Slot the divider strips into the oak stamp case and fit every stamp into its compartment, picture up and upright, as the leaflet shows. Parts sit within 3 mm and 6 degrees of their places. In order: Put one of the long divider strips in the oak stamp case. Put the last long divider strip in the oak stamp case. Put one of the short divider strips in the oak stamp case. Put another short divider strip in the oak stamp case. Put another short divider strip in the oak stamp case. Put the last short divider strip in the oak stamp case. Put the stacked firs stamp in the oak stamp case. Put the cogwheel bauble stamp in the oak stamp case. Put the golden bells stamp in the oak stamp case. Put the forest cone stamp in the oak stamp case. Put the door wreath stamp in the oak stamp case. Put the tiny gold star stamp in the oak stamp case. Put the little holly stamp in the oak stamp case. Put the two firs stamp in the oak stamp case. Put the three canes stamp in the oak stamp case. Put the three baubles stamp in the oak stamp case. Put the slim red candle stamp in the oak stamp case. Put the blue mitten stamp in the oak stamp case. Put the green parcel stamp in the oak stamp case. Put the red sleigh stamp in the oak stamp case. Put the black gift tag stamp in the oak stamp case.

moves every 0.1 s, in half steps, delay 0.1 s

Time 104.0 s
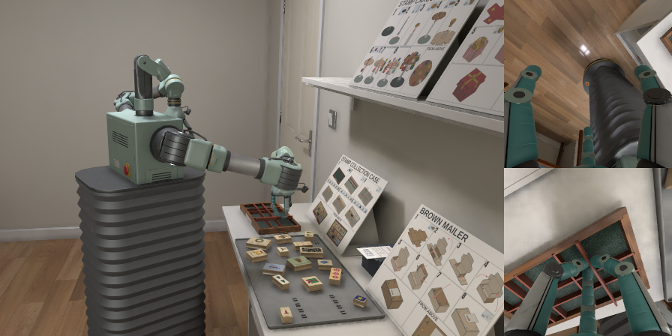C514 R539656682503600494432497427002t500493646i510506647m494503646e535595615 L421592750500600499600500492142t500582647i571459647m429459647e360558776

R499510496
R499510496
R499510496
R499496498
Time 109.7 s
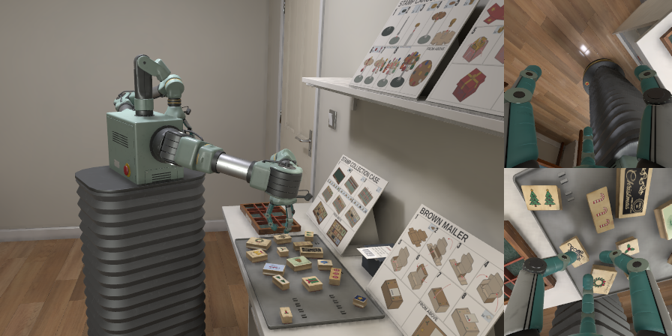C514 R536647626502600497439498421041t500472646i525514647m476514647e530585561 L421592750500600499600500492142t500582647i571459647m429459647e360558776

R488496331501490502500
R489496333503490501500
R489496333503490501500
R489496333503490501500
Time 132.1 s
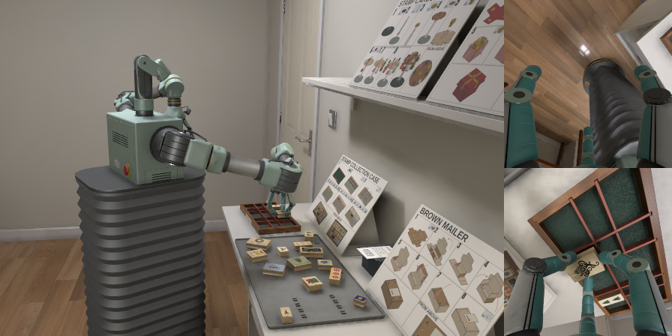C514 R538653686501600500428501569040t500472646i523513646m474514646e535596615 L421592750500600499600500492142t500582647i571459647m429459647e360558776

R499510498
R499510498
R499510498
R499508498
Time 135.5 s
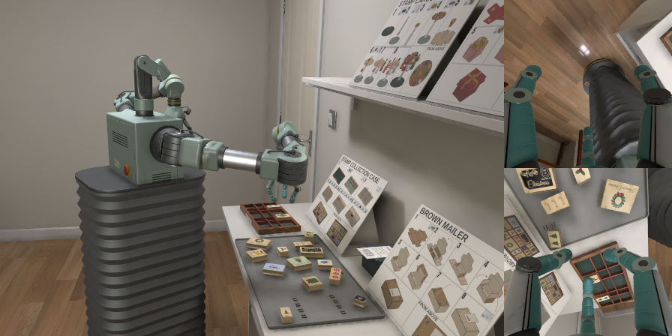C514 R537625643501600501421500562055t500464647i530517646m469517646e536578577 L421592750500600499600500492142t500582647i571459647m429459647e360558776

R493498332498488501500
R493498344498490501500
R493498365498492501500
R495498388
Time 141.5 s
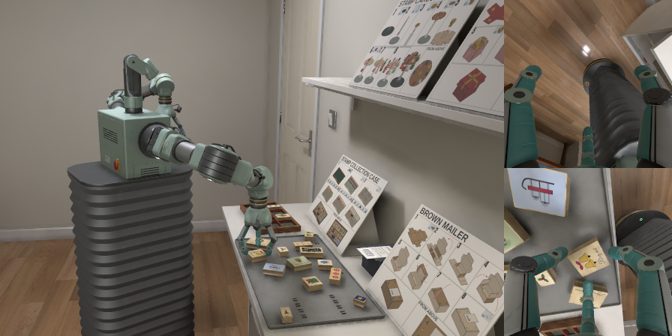C514 R513655600500600500416500554069t500458647i537521646m463521646e485568541 L407592767500600499600500493142t500582647i571459647m429459647e346558793

R498516501
hold
hold
hold
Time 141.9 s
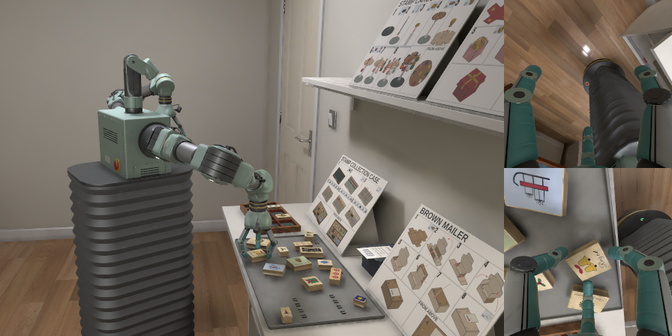C514 R513658600500600500416500554069t500458647i537521646m463521646e486569542 L407592767500600499600500493142t500582647i571459647m429459647e346558793

hold
Rt500504500i497498500m503498500
Rt500505500i496498500m504498500
Rt500505500m504498500
Rt500505500i496498500m504498500
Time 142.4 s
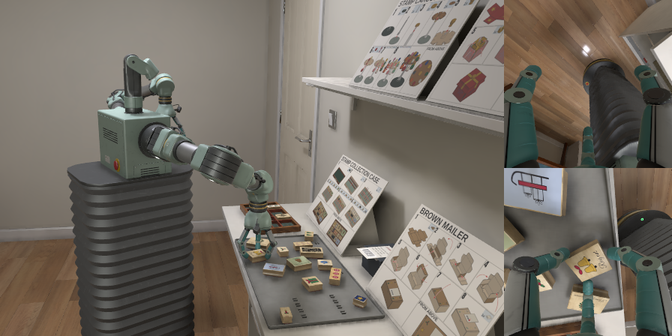C514 R513658600500600500416500554063t500461647i534520646m466520646e486569542 L407592767500600499600500493142t500582647i571459647m429459647e346558793

Rt500505500i496498500m504498500
Rt500499500m500499500
Rt500503499m503498499
Rt500507498i493496498m507495498
R499496498i494497498
R497484499i494496499
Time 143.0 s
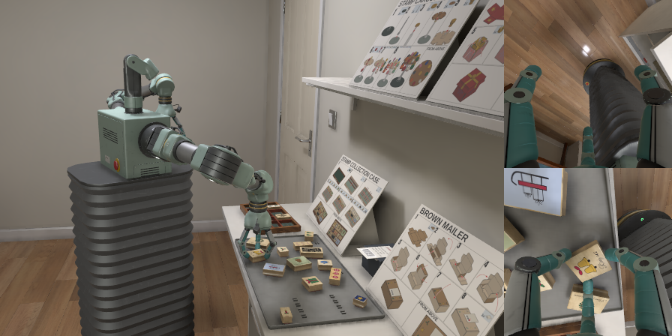C514 R513658600500600500416500554058t500464646i532518646m468519646e486569542 L407592767500600499600500493142t500582647i571459647m429459647e346558793

R499466503i496497499m507495498
R499438515
R502418533
R506412570
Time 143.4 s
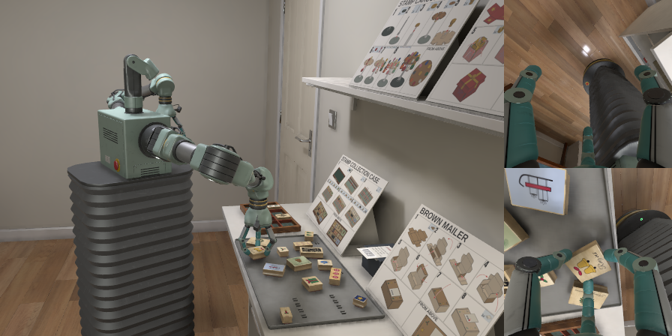C514 R513654600500600500416500554056t500464646i530517646m468519646e485568542 L407592767500600499600500493142t500582647i571459647m429459647e346558793

R510420606498502501500
R513444641
R517468659496506501500e630558625
R517486667496506501500e629554649
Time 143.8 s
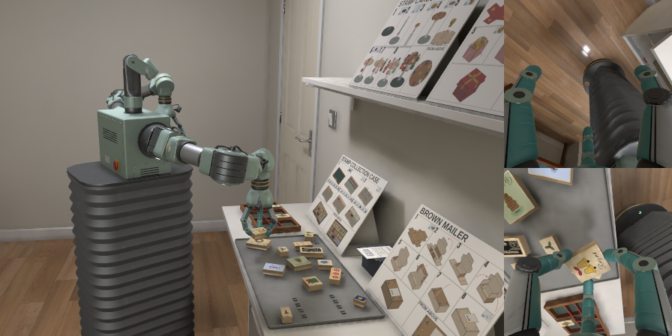C514 R515642614500600499416501555056t500464646i530517646m469519646e494572548 L407592767500600500600500493142t500582647i571459647m429459647e346558793

R517494667496508501500m506494499e619542661
R515496668496508501500
R514496668496510501500
R514496668496510499500
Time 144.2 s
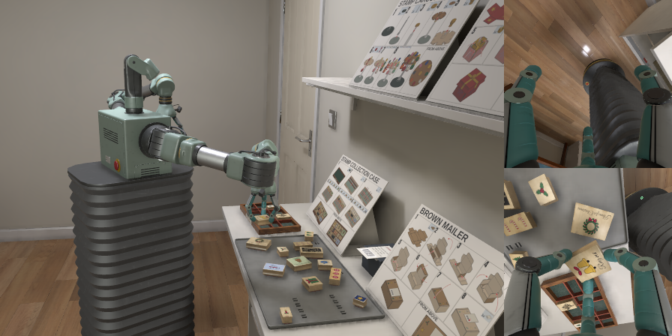C514 R518640641499600497419501558056t500464646i530517646m468519647e514580572 L407593767500600499600500493142t500582647i571459647m429459647e346558793

R516496670496510499500
R516498670496510499500
R516498670496510499500
R515498668496508499500
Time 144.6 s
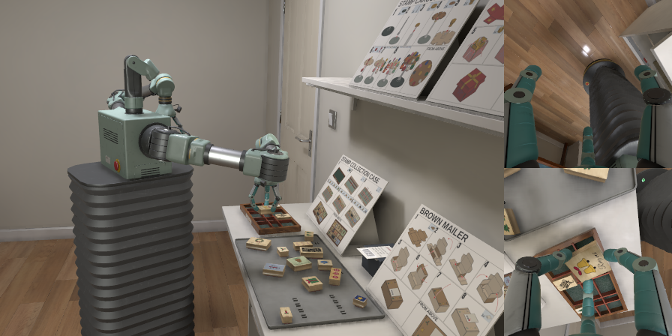C514 R521640668498600494422502563056t500464646i530517646m468519647e524583600 L407592767500600500600500493142t500582647i571459647m429459647e346558793

R515496668497508499500i496498499m506493498
R517496665497508499500
R516498663497508499500
R516502655497506499500
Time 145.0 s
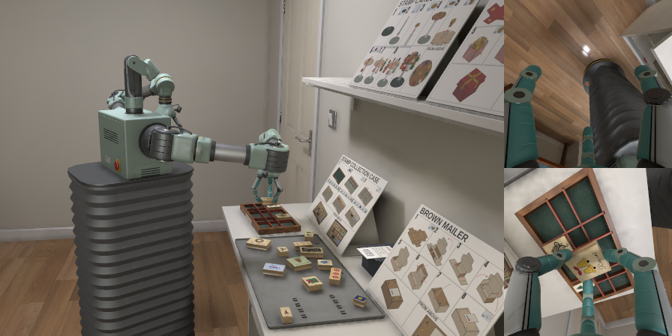C514 R524640695498600492425504566056t500464646i530518646m468518647e525583629 L407592767500600499600500493142t500582647i571459647m429459647e346558793

R513508641499506498500
R512516618
R509526592500504500500
R509532558
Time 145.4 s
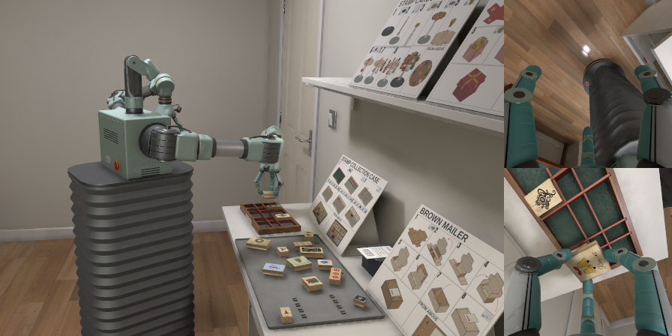C514 R526641716497599490427505569056t500464646i530518646m468518647e519581654 L407593768500600499600500493142t500582647i571459647m429459647e346558793

R504532532
R502526512
R501518502
R499510498
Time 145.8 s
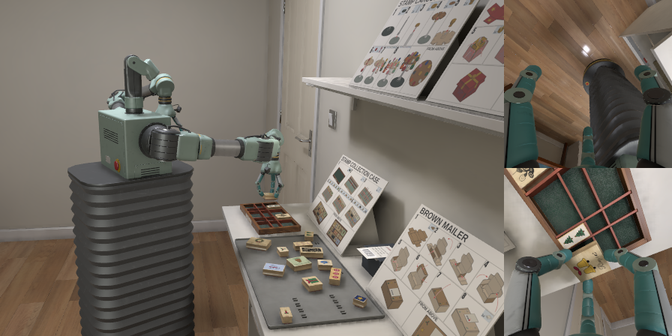C514 R527647726497599489428505569056t500464646i530518646m468518647e514584663 L407593767500600499600500493142t500582647i571459647m429459647e346558793

R499506496
hold
hold
Ri498498500
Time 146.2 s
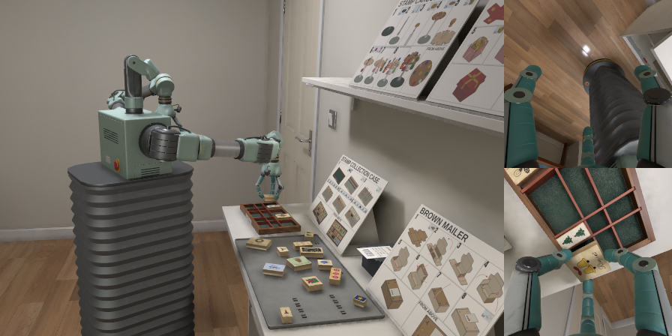C514 R527648727497599490428505569056t500464646i530518646m468518647e513585663 L407592767500600499600500493142t500582647i571459647m429459647e346558793

hold
hold
hold
hold
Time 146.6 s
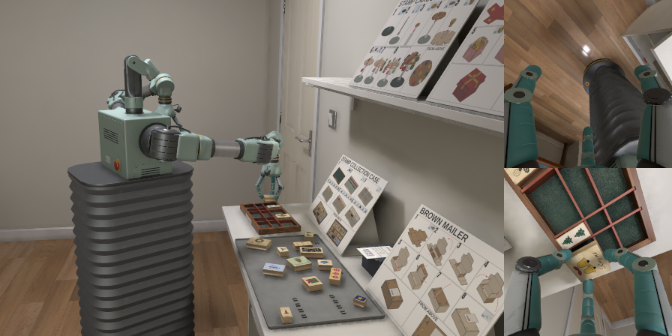C514 R528649727497599490428505569056t500464646i531518646m468518647e513585663 L407593767500600499600500493142t500582647i571459647m429459647e346558793

R501498496
hold
R500498494
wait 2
R499496496
hold
R499498498
R501502497
R501506497502500499500
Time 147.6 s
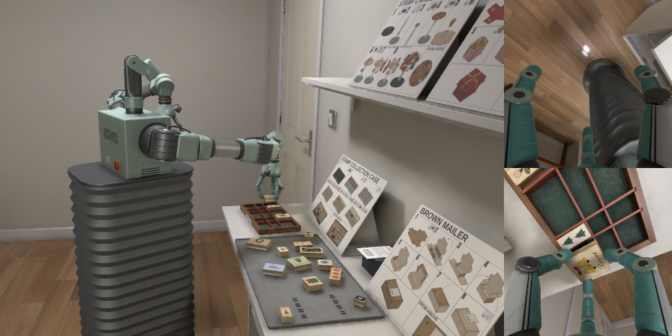C514 R528649726497599490428505569056t500464646i531518646m468518647e513585663 L407593767500600499600500493142t500582647i571459647m429459647e346558793

R503510497
R503512497
R501512497
R499510496
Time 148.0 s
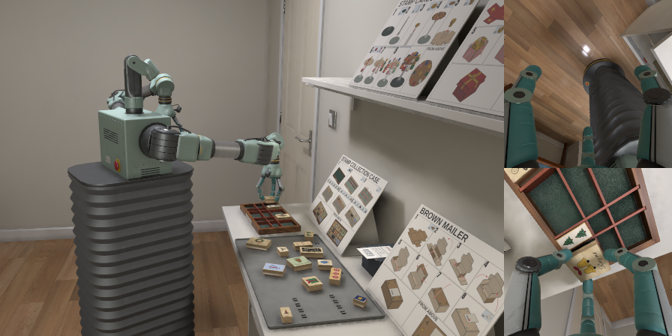C514 R528650726497600491428505570056t500464646i531518646m468518647e513586663 L407593767500600499600500493142t500582647i571459647m429459647e346558793

R499510496
R499510496
R499510496
R499508498
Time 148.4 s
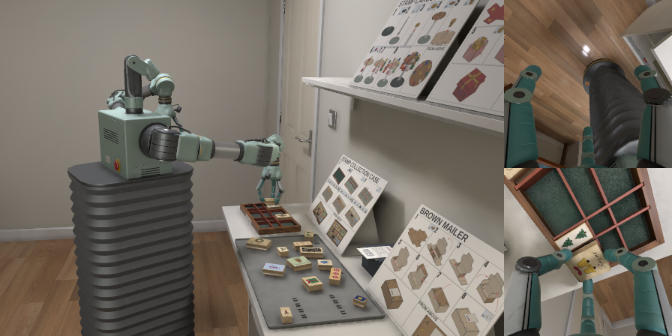C514 R528653726497600491428505570056t500464646i531518646m468518647e513587663 L407593767500600499600500493142t500582647i571459647m429459647e346558793

R500506500
R501502502
hold
hold
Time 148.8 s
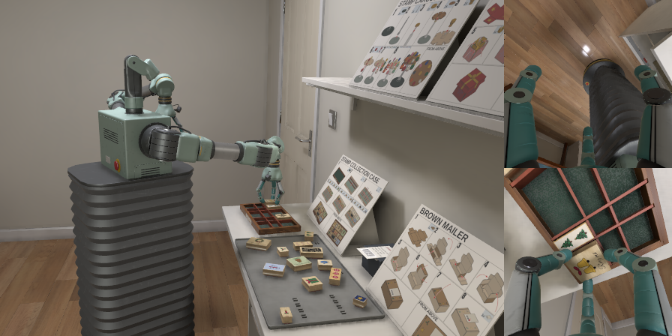C514 R528654727497600491428505570056t500464646i531518646m468518647e512588664 L407592767500600499600500493142t500582647i571459647m429459647e346558793

R501498497
hold
hold
hold
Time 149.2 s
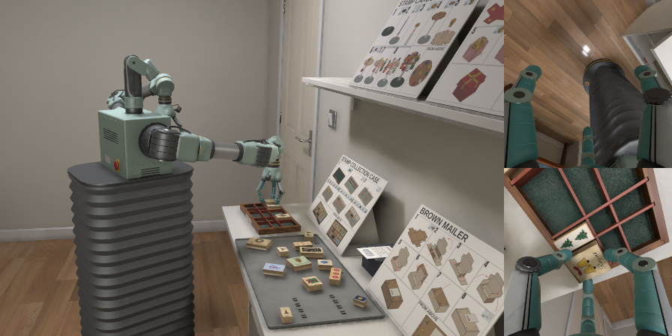C514 R529654727497600490428505569056t500464646i531518646m468518647e512588664 L407593767500600499600500493142t500582647i571459647m429459647e346558793

Rt500503500i498499500m504496499
R499500496t500501500i499500500m501500500
Rt500499500i501501500m499501500
R499498496t500497500i503501500m498501500
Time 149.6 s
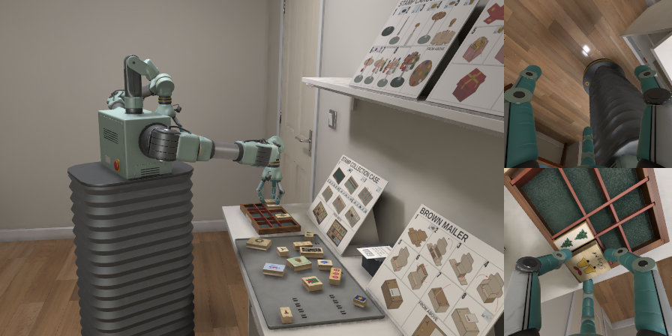C514 R529654727498600490428505570057t500464647i531518647m468519647e512588664 L407593767500600499600500493142t500582647i571459647m429459647e346558793

R499494496t500496500i504502500m497501500
R499492496t500493500i506503500m495502500
Rm496502500
R499492496t500497500
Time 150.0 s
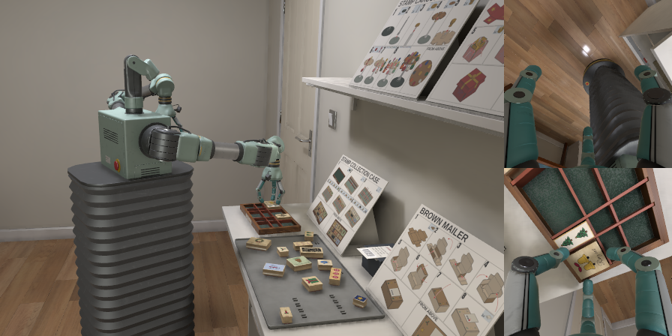C514 R529654727497600490428505569067t500458646i535520647m464521647e512588664 L407593767500600499600500493142t500582647i571459647m429459647e346558793

hold
hold
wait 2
R501486489t500497500i503501500m498501500
R501474477500498500500
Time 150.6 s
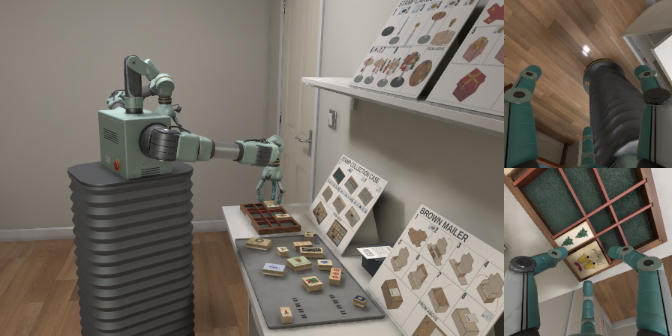C514 R529653727497600491428505570071t500457646i537522647m462522647e512588664 L407593767500600499600500493142t500582647i571459647m429459647e346558793

R505462446500492500500t500498500i502501500
R509460413502486499500
R515468375503478501500
R519478348503472501500
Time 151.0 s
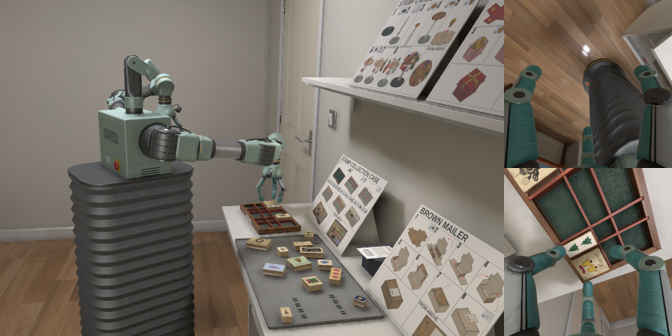C514 R529649721498600491426505567075t500454646i540522647m461522647e517585657 L407593768500600499600500493142t500582647i571459647m429459647e346558793

R520490331501464504500
R520494325501460504500
R519498323501456504500
R519498323501454504500
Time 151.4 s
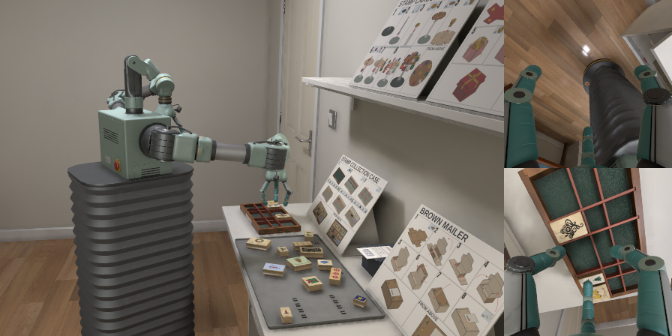C514 R533646697499600492415503553075t500454646i540522647m461523647e525583631 L407592767500600499600500493142t500582647i571459647m429459647e346558793

R519498323503450503500
R521498322503450503500
R521498322503448503500
R521498322503448503500
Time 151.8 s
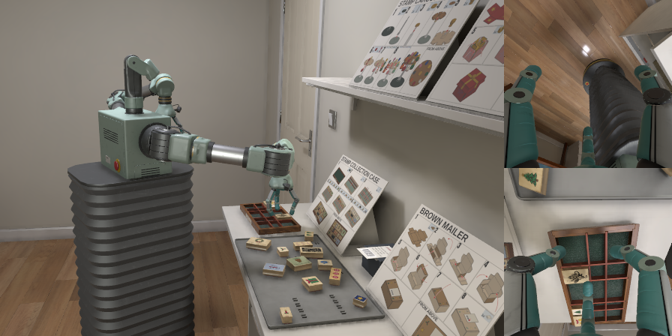C514 R536646669500600493404501529075t500454646i540522647m461523647e525581603 L407592767500600499600500493142t500582647i571459647m429459647e346558793

R519496323503448501500
R519496323504448501500
R519498323504450501500
R520498325504450501500
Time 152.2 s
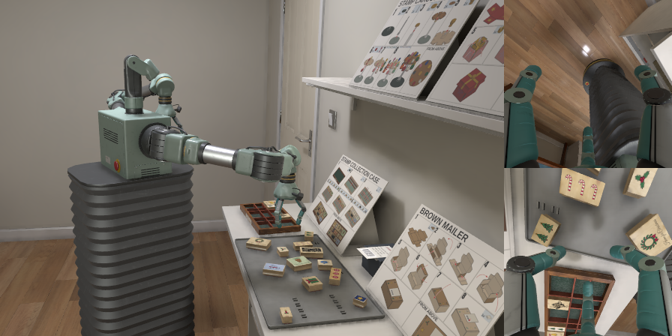C514 R540646641500600495400500501075t500454646i540522647m461523647e517578577 L407592767500600499600500493142t500582647i571459647m429459647e346558793

R520498325504454501500
R521498327504458501500
R519502334503464501500
R517508347503468501500
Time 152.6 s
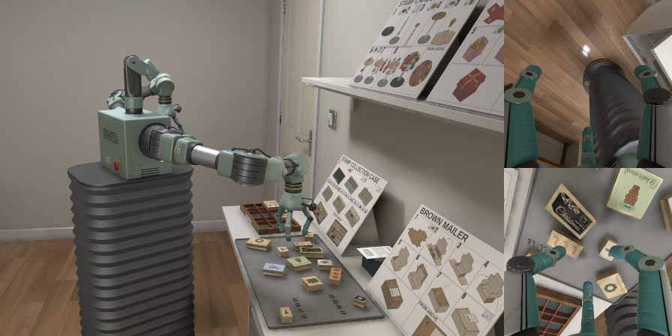C514 R543647613500600498403500476075t500454646i540522647m461523647e503575557 L407592767500600499600500493142t500582647i571459647m429459647e346558793

R514516371502474499500
R510524398502482499500
R506530430
R503530457500494500500
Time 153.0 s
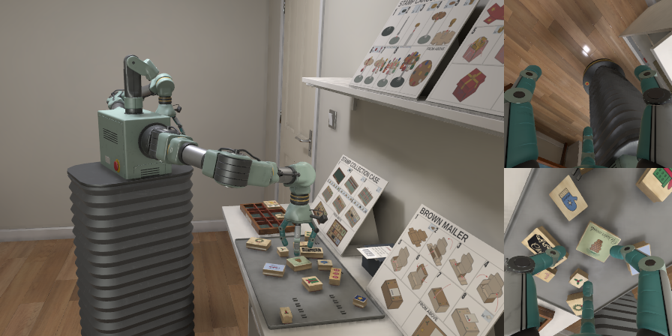C514 R546649591500600500408500461075t500454646i540522647m461523647e493573547 L407592767500600499600500493142t500582647i571459647m429459647e346558793

R500522481
hold
hold
hold
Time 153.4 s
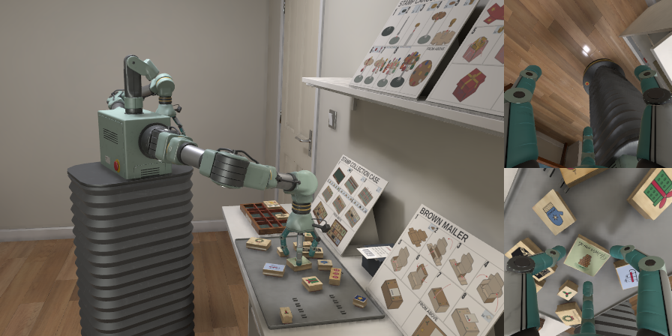C514 R547653586500600500409500458075t500454646i540522647m461523647e492573546 L407592767500600499600500493142t500582647i571459647m429459647e346558793

hold
hold
hold
R497496503
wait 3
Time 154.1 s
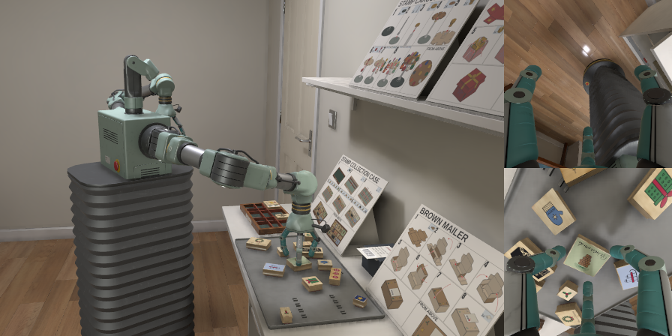C514 R546653586500600500409500459075t500454646i540522647m461523647e492573546 L407592767500600499600500493142t500582647i571459647m429459647e346558793

R498498501
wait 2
R498502501
R497506499
R497512499
R497516499
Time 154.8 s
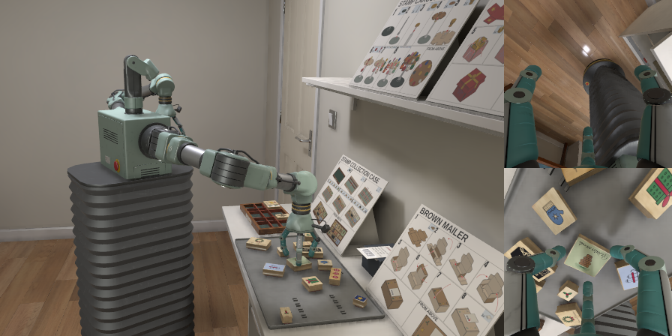C514 R546654586500600500409500459075t500454646i540522647m461523647e492573547 L407592767500600499600500493142t500582647i571459647m429459647e346558793

R498516501
R498514501
R498508501
hold
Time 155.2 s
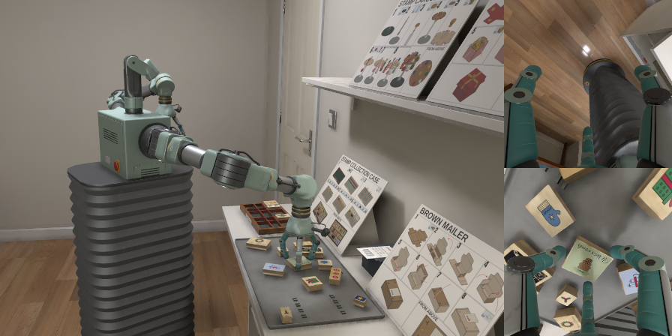C514 R546657586500600500409500459075t500454646i540522647m461523647e493573547 L407592767500600499600500493142t500582647i571459647m429459647e346558793

R497500499
hold
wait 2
Rt500505500i496498500m505498500
hold
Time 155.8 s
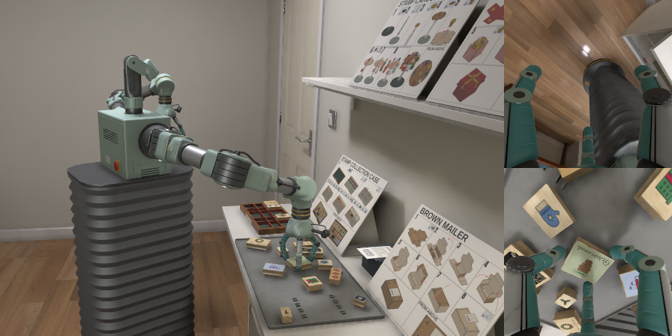C514 R546658586500600500409500459075t500454646i540522647m461522647e493574547 L407592767500600499600500493142t500582647i571459647m429459647e346558793

Rt500505500i496498500m505497500
Rt500505500i496498500m505497500
Rt500500501i495498500m500499500
Rt500501500i497499500m502499500
Rt500505499i493496499m507496498
Rt500506498i493496498m509496498
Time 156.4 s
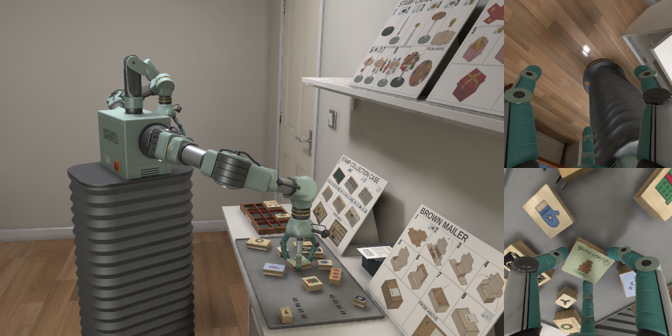C514 R546658586500600500409500459066t500459647i535520647m465520647e493574547 L407592767500600499600500493142t500582647i571459647m429459647e346558793

R498490501t500507499i492496498m509496498
R498476501t500506499i492496498
R498452507m509496498
R497428518
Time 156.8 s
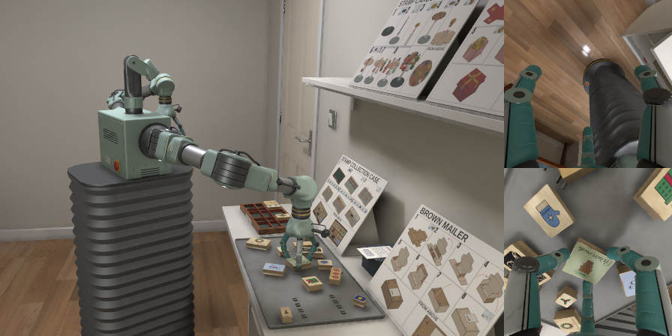C514 R546657586500600500409500459062t500462646i535519647m466519647e493573547 L407592767500600499600500493142t500582647i571459647m429459647e346558793

R497416547500510500500
R495416586500524500500i491497498
R494434622500546500500
R493458644500566500500
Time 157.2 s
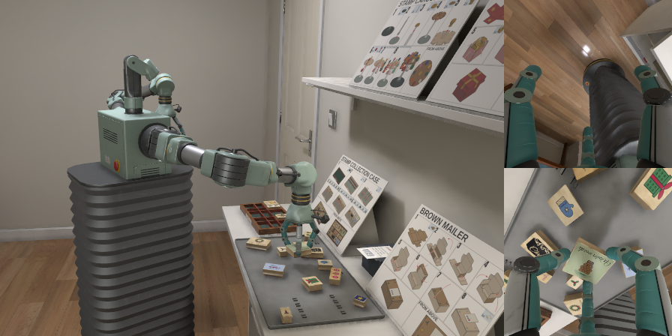C514 R546646592500600500407500462062t500462646i535519647m466519647e493573547 L407592767500600500600500493142t500582647i571459647m429459647e346558793

R493478650500582500500e576510578
R491490646500590500500e578510588
R492494640500594500500m509497498
R492498633500596500500
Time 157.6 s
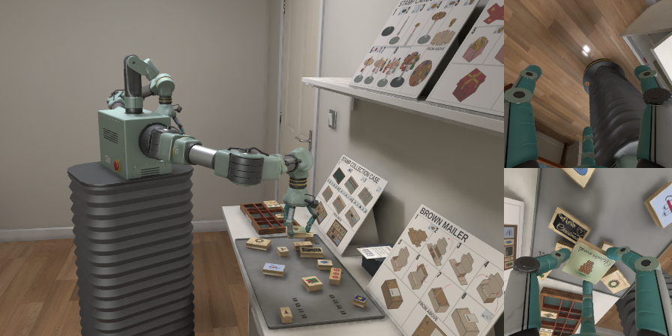C514 R546641615500600500400500501062t500462646i534519647m466519647e504574558 L407592767500600499600500493142t500582647i571459647m429459647e346558793

R492498629500596500500
R492498629500596500500
R493496631500596500500
R493496637502596499500
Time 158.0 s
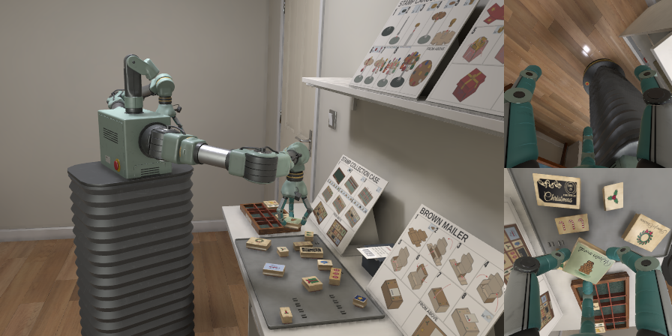C514 R545641636500600500414500551062t500462646i535519647m466519647e514577573 L407592767500600499600500493142t500582647i571459647m429459647e346558793

R493500637502592499500
R492506635502582499500
R494514622502568499500
R493522601500552500500
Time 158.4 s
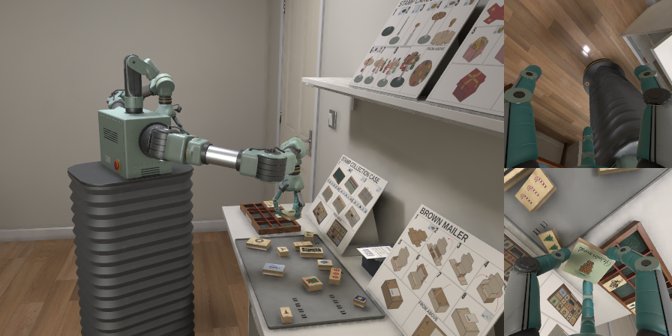C514 R544641658500600500449500586062t500462646i535519647m466519647e522581591 L407592767500600499600500493142t500582647i571459647m429459647e346558793

R495528573500534500500t500504499i491498498m509498498
R496532546500520500500
R497528522
R498522507
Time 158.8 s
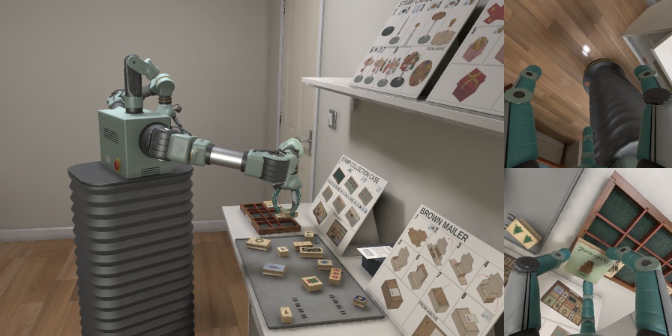C514 R544645672500600500471500596062t500462646i535520646m466520647e524586604 L407593767500600499600500493142t500582647i571459647m429459647e346558793

R498514501
R500508500
hold
hold
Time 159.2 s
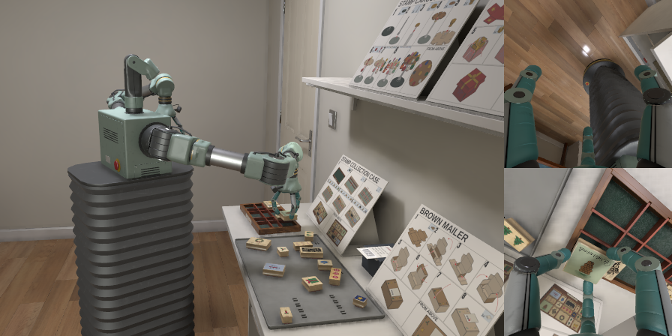C514 R544649673500600500472500596062t500462646i535520646m466520647e524588605 L407592767500600499600500493142t500582647i571459647m429459647e346558793

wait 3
R499498496
R498498494
hold
hold
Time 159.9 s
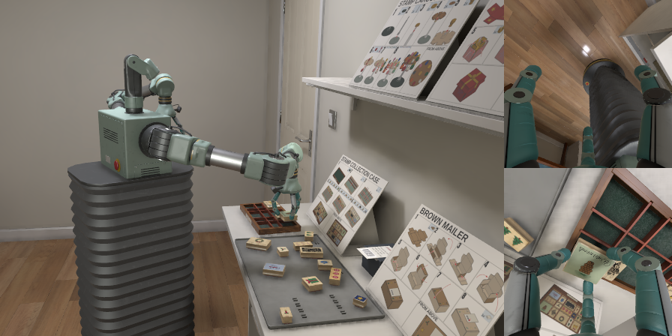C514 R544649673500600500472500596062t500462646i535520646m466520647e524588605 L407592767500600499600500493142t500582647i571459647m429459647e346558793

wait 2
R499500498
R499504498502502499500
R499508498
R499510498
